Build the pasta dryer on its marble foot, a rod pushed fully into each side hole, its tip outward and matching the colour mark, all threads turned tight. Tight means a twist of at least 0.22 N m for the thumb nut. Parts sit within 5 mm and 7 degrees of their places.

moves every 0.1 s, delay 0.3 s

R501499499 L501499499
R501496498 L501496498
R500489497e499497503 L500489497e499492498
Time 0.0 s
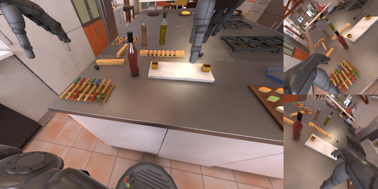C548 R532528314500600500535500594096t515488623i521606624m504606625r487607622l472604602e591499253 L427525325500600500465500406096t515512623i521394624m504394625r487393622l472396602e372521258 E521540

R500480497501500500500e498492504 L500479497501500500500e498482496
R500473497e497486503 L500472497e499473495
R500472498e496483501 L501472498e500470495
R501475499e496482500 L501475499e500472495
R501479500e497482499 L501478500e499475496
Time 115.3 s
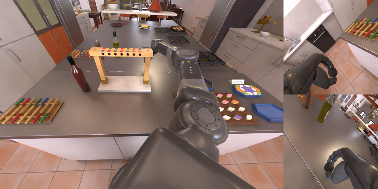C547 R515608448500600500463500593027t515526624i524567625m506568625r490542557l478541552e552553353 L387588241500600500599500486027t516474624i523431626m506433625r490457556l478459551e384553164 E449545

Lt499492498i500505499
hold
R500499499 L500500499
Re498496500 Le501497499
Re497493500 Le502494498
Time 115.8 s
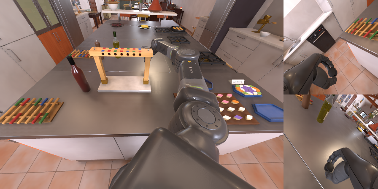C547 R515607448500600500463500593027t515526624i524567625m506568625r490542556l478542551e552552353 L387588241500600500599500486027t515475624i524432625m506433625r490457556l478459551e384553164 E449545

R500499498e497491500 Le503492497
Re496492500 L500501498e503491497
Re494490500 Le503489497
Re492489500 Le503488497
Re492488500 Le503487498
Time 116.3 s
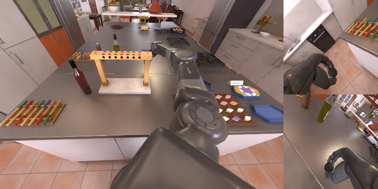C546 R514613449500600500463500593027t515526624i524567625m506568625r490542556l478542551e550555354 L386594242500600500599500486027t515475624i524432625m506433625r490457556l478459551e384556165 E449545

Re491489500 Le503487498
R500499499e490490500 Le503486498
R500498499e489491499 Le503486499
Re489492499 Le502488499
Re489493499 L500499499e502488500
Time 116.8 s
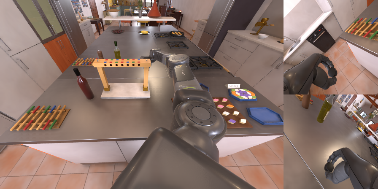C546 R512623451500600500463500593027t515526624i524567625m506568625r490542556l478542551e545560356 L384604243500600499599500486027t515475624i524432625m506433625r490457556l478459551e383561165 E449545

Re490495499 Le501490500
Re491496499 Lt501491498m500503499e501492500
R500497499e493497499 Le501494500
Re495498499 L500498498e501495500
hold
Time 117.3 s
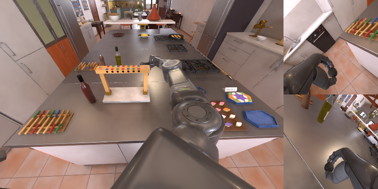C545 R511633452500600500463500593027t515526624i524567625m506568625r490542556l478542551e538566356 L383614244500600499599500486027t515475624i524432625m506433625r490457556l478459551e383564165 E449545

hold
hold
B500500498
B500500492
B500500481
B500500468
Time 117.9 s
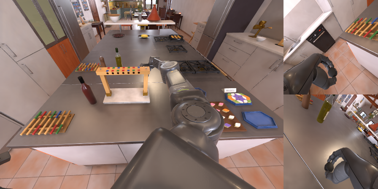C545 R511635452500600500463500593027t515526624i524567625m506568625r490542556l478542551e536567356 L383616244500600500599500486027t515475624i524432625m506433625r490457556l478459551e383564165 E449545

B500500457
B499500448
B499499440
B499499433
B500500428
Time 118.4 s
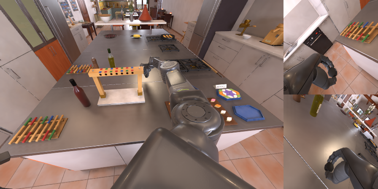C545 R511635452500600500463500593027t515526624i524567625m506568625r490542556l478542551e536567356 L383616244500600500599500486027t515475624i524432625m506433625r490457556l478459551e383564165 E449545

L500499499 B500500424
B499500421
B499499421
B499499423
R501498498 Lt502491498i499505499 B500500427
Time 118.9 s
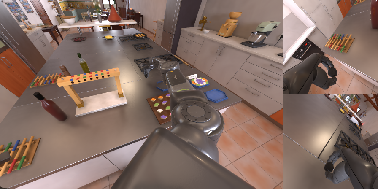C545 R511635452500600500463500593027t515526624i524567625m506568625r490542556l478542551e536567356 L383616244500600499599500486027t515475624i524432625m506433625r490457556l478459551e383564165 E449545

Ri498493498m500495499r500501499 B500500432
B500500440
B499500447
B499500456
B500499467
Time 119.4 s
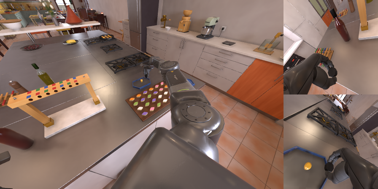C545 R511635452500600500463500593027t515526624i524567625m506568625r490543556l478542551e536567356 L383616244500600499599500486027t516474624i524432626m506433625r490457556l478459551e383564165 E449545

B500499479
B500500491
hold
hold
hold
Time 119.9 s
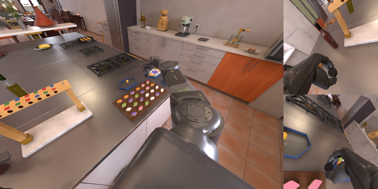C545 R511635452500600500463500593027t515526624i523567625m506568625r490543556l478542551e536567356 L383616244500600499599500486027t516474624i524432626m506433625r490457556l478459551e383564165 E449545

hold
hold
hold
hold
hold
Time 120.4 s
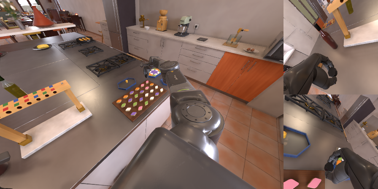C545 R511634452500600500463500593027t515526624i523567625m506568625r490543556l478542551e536567356 L383616244500600500599500486027t516474624i524432626m506433625r490457556l478459551e383564165 E449545

E501500
E513500
E539500
Lt500491498m500503500 E572500
E604500
E627500
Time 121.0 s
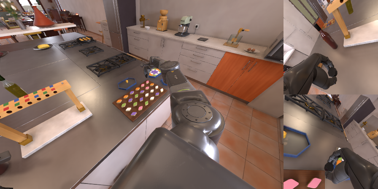C545 R517635451500600500465500594027t515526624i523567625m506568625r490543556l478542551e540567355 L383616247500600500599500483027t516474624i524432626m506433625r490457556l478459551e382564168 E450545

E636500
E630500
E610500
E578500
hold
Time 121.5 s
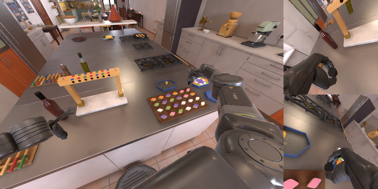C545 R638635404500600500523500597027t515526624i523567625m506568625r490543556l478542551e603567311 L413616309500600500573500431027t515474624i524432626m506433626r490457556l478459551e368564244 E484545

hold
hold
hold
hold
hold
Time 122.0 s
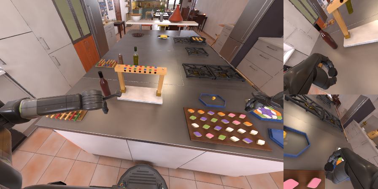C545 R688635349500600500554500584027t515526624i523567625m506568625r490543556l478542551e624567273 L445616333500600500546500411027t515474624i524432626m506433626r490457556l478459551e380564287 E503545

hold
L500490503
L501478508
L503460517
L504446523
L505437526501500499500e512473515
Ri500494499m500494498e500500501 L505435527e513470515
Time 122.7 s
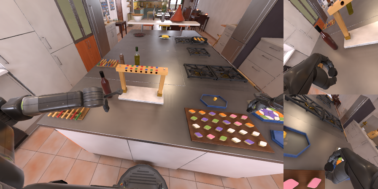C545 R689635348500600500555500584027t515526624i523567625m506568625r490543556l478542551e625567272 L446612335500600500545500411027t515474624i524432626m506433626r490457556l478459551e381563289 E504545

L504434527e516469515
L504436528e516465513
L506440531501501500500e520464513
L507448536e523470514
L509467547501500499500e529482518
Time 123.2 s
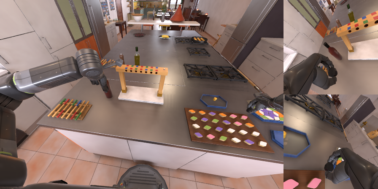C545 R688635348500600500555500584027t515526624i524567626m506568625r490543556l478542551e625567271 L449579350501600500545500411027t515474624i524432626m506433626r490457556l478459551e389546297 E504545

L511482558t500490497i500506498m500504498e536489522
L512494565t500488497i500507498m500505498e541495523
L513498567502500500500e546498523
L512503566
L511509559502500499500m500505498
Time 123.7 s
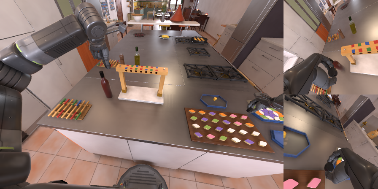C545 R689635348500600500555500584027t515526624i524567626m507568625r490543556l478542551e625567272 L453561370501600500545500411027t515474624i524432625m506433625r490457556l478459551e401537305 E504545

L507522542
L504533525
L500533511502500500500
L498523503t501490498i499506499m500504499
L497511499t501492498i499505499m500503499
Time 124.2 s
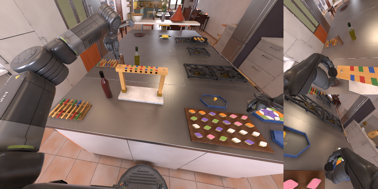C545 R688635347500600500555500584027t515526624i524567626m507568625r490543556l478542551e624567271 L459564400503600501544500410026t515474624i525432625m506433625r490457556l478459551e424537314 E504545

hold
hold
L500499499
hold
hold
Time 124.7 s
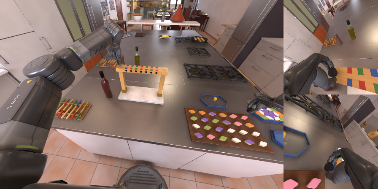C545 R689635347501600500555500584027t515526624i524567626m507568625r490543556l478542551e625567271 L459574403502600502544501410027t515475624i525432625m506433625r490457556l478459551e425543315 E504545

hold
L497499498
L497499498
hold
hold
Lt502491499
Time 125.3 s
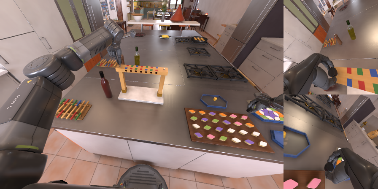C545 R688635347500600500555500584027t515526624i524567626m507568625r490543556l478542551e625567271 L459574403502600502544501410027t515475624i525432625m506433625r490457556l478459551e424543315 E504545

L499501499500500501500
L499503500
L499504500500500501500
L499505499
L499505498
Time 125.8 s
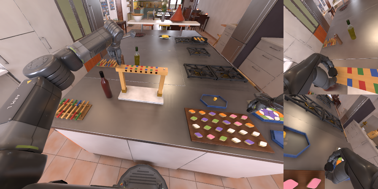C545 R688635347500600500555500584027t515526624i524567626m507568625r490543556l478542551e625567271 L459575403501600502544501410027t516475625i525432625m506433625r490457556l478459551e424544315 E504545

L498505498
L498503499
L498502499
L499499499t501489498i499506499m500504499
hold
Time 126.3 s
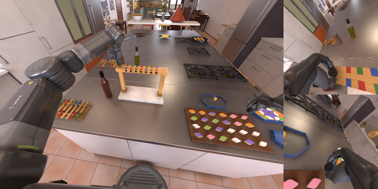C545 R688635347500600500555500584027t515526624i524567626m507568625r490543556l478542551e625567271 L459577403501600503544502410027t516474625i525432625m506433625r490457556l478459551e424545315 E504545

Lt501490497
hold
hold
hold
L498499499500519500500t500492499m500503499
L498500499499539500500
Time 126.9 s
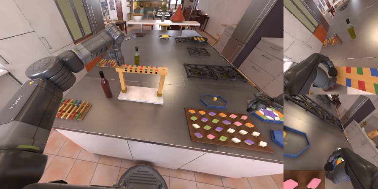C545 R688635348500600500555500584027t515526624i524567626m507568625r490543556l478542551e625567271 L459577404501600502544502410027t516474624i525432626m506433625r490457556l478459551e424545316 E504545

L497500499500549500500t500491498
L498500499500549499500t500489497m500504498
L498500500500545499500t500488497i499507498m500505498
L499500500501541500500t500488497
L500500500501537500500
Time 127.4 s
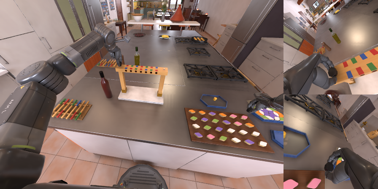C545 R688635348500600500555500584027t515526624i524567626m507568625r490543556l478542551e625567271 L459577404501600501495501400027t516474624i524432626m506433625r490457556l478459551e417548314 E504545

L499499499500535500500
L499499499500532500500t500493498i499505499m500503499
L499500499500520500500t500498500i500501500m500501500
Lt500501500i500499500m500499500
L498499498501502500500t500501500i500498500m500498500
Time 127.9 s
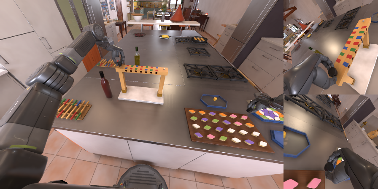C545 R688635347500600500555500584027t515526624i524567626m507568625r490543556l478542551e625567271 L459577404502600499434501425026t516474624i524432625m506434625r490457556l478459551e421550315 E504545

Lt500501500i500498500m500498500
Lt500502500i500498500m500497500
Lt500504500i500496500m500495500r500501502l500501501
Lt499504500m500495500r500502503l500501503
Li499498500r500503504l501502506
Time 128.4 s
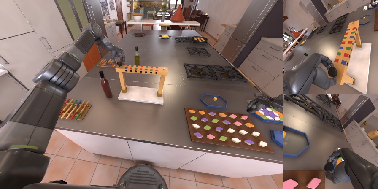C545 R689635347500600500555500584027t515526624i524567626m507568625r490543556l478542551e625567271 L459577404502600500425501434031t516476624i525429626m506431625r490457556l478459551e426547316 E504545

L499499498r500501506
Lr500501505
Lr500500504l500500502
Ll500500502
Lr500500502
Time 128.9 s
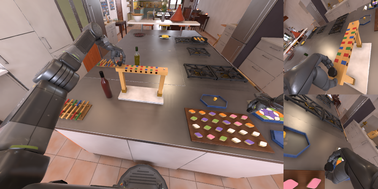C545 R688635347500600500555500584027t515526624i524567626m507568625r490543556l478542551e625567271 L459577404502600500425501434039t516480624i524426626m506426625r490460563l479461557e426547316 E504545

Ll500500502
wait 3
L499499498
hold
hold
R497497499
R493490500500498500500 L499499498
R486481502500496500500
R476466505500493500500
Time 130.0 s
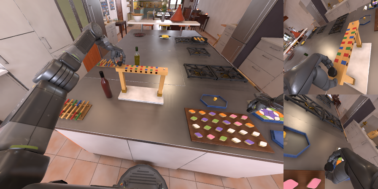C545 R689635347500600500555500584027t515526624i524567626m507568625r490543556l478542551e625567271 L459577404502600500425501434040t516480624i524426626m506426625r490460566l478461560e426548316 E504545

R467454507500490500500
R462447508501489500500
R460445509500488500500
R459444511500487500500
R459443511500487500500e501482497
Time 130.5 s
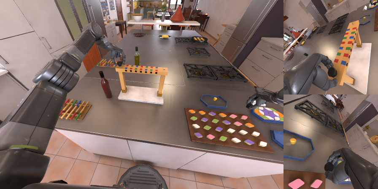C545 R680623350501600500547500588027t515526624i524567626m507568625r490543556l478542551e630558262 L459577404502600500425501434040t516480624i524426626m506426625r490460566l478461560e426548316 E504545

R459445510500488500500e500482501
R460444510500488501500e497483503 L499499498
R459444510500487501500e496485510
R460445510500487500500e494485513
R460445510500487500500e492482516
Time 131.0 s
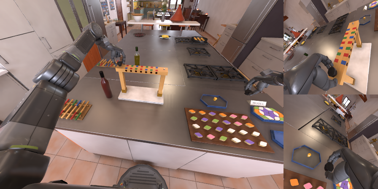C545 R659594356501600500525499597027t515526624i524567626m507568625r490543556l478542551e632547257 L459578404502600500425501434040t516480624i524426626m506426625r490460566l478461560e426548316 E504545

R458447510500488500500e490480517
R454455512500488500500e488480518
R449467513500488500500
R443481515500487500500
R438491517500487500500
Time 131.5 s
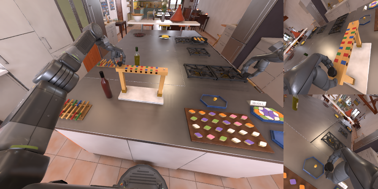C545 R641569361501600501505499600027t515526624i524567626m507568625r490543556l478542551e630540261 L459578404502600500425501434040t516480624i524426626m506426625r490460566l478461560e426548316 E504545

R435498518500488500500t502512497i499493498m499494498
R434499518500488500500e484494524
R433499518500488501500e481493526
R434498518500488501500e478493527
R434499517501487500500e476496529
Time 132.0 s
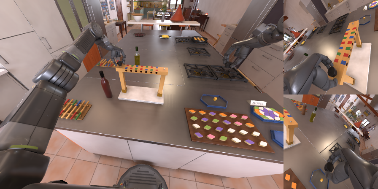C545 R613560369501600501484499599027t515526624i524567626m506568625r490543556l478542551e624534271 L460577404502600500425501434040t516480624i524426626m506426625r490460566l478461560e426548316 E504545

R434499517501487500500e473496529
R434499517500488500500
R434498518500488500500
R435499518500488500500
R435500517501488500500e457499531
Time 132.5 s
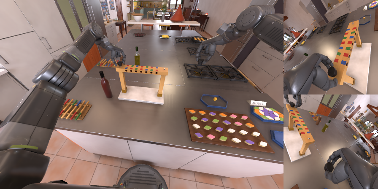C545 R580560378501600501463499593026t516526624i524567625m506568625r490543556l478542551e613532284 L460578404502600500425501434040t516480624i524426626m506426625r490460566l478461560e426548316 E504545

R440503516501488500500e457500526
R446509514501488500500e459505523
R463522509500490500500e472514517
R479530505500492501500e486518511
R493529501500495501500
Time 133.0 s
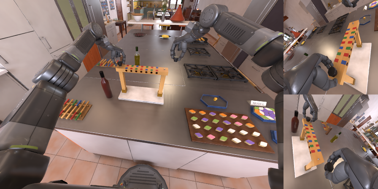C545 R547561388501600501444500583026t516526624i524567625m506568625r490543556l478542551e593530299 L460578404502600500425501434040t516480624i524426626m506426625r490460566l478461560e426548316 E504545

R499520499t500512497
R501510498501499500500
hold
hold
hold
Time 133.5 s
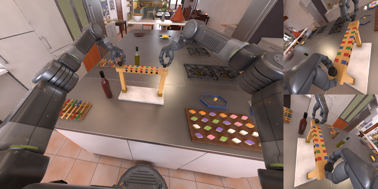C545 R536574391500600501434499575026t516526624i524567625m506568625r490543556l478542551e587538304 L460578404502600500425501434040t516480624i524426626m506426625r490460566l478461560e426548315 E504545

hold
hold
hold
R502499498
hold
hold
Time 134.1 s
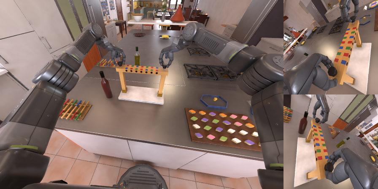C545 R537574391500600501434499575026t515526624i524567625m506568625r490543556l478542551e587538304 L460578404502600500425501434040t516480624i524426626m506426625r490460566l478461560e426548316 E504545

R500499498
hold
R500499498
R500499499
R501500501499500501500
R502501503
R502503502
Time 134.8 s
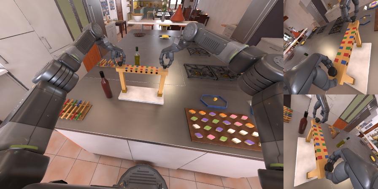C545 R537574391500600501434499575026t515526624i524567625m506568625r490543556l478542551e587538304 L460578404502600500425501434040t516480624i524426626m506426625r490460566l478461560e426548316 E504545

R501505500
R500505498
R500505498
R500503498
R500502498
